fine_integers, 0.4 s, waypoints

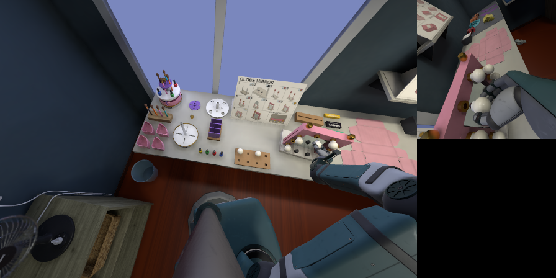R 549 377 234, 24 89 -39, 78 -42 -46, 29, tips 15 24 124, 24 68 125, 6 68 125. Base. Head 80 67. Camera -50 231 913, 7 38 -92, 99 -17 0
54937,37748,23439,-19185,-7880,-8323,2891,1518,2447,12422,2381,6838,12547,619,6837,12486,0,0,0,13982,11694

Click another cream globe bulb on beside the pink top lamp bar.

55778,39293,23413,-18876,-8691,-8731,1397,1704,4034,12038,2261,5953,12346,608,6159,12279,-3,0,-2,13968,11693
